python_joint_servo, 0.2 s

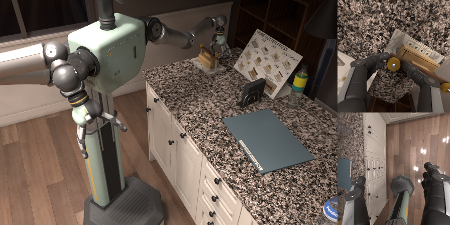R joints 39 114 -4 138 -75 26 -104, 380 -384 451, 43 8 -90, -38 -89 -26, 126, tips 0 -75 145, 23 74 147, 0 74 147, -23 74 147. L joints 9 55 95 43 -63 -104 -30, 151 860 139, 2 1 -100, -100 -2 -2, 41, tips 0 29 144, 23 -18 144, 0 -29 147, -23 -88 140. Torso joints 919. Base. Camera 989 -878 1187, -45 63 -63, 81 58 1
right.servo_j([0.686, 1.989, -0.069, 2.416, -1.311, 0.462, -1.818])
right.gripper.move(0.126)
right.move_thumb(0.000, -0.075, 0.145)
right.move_index(0.023, 0.074, 0.147)
right.move_middle(0.000, 0.074, 0.147)
right.move_ring(-0.023, 0.074, 0.147)
left.servo_j([0.164, 0.952, 1.658, 0.748, -1.098, -1.814, -0.519])
left.gripper.move(0.041)
left.move_thumb(0.000, 0.029, 0.144)
left.move_index(0.023, -0.018, 0.144)
left.move_middle(0.000, -0.029, 0.147)
left.move_ring(-0.023, -0.088, 0.140)
torso.move(0.919)
base.move(0.000, 0.000, 0.000)

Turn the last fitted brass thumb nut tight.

right.servo_j([0.687, 1.989, -0.070, 2.416, -1.311, 0.462, -1.818])
left.servo_j([0.164, 0.952, 1.659, 0.748, -1.099, -1.815, -0.519])
left.gripper.move(0.058)
left.move_thumb(0.000, 0.039, 0.144)
left.move_index(0.023, -0.035, 0.146)
left.move_middle(0.000, -0.037, 0.147)
left.move_ring(-0.023, -0.100, 0.131)
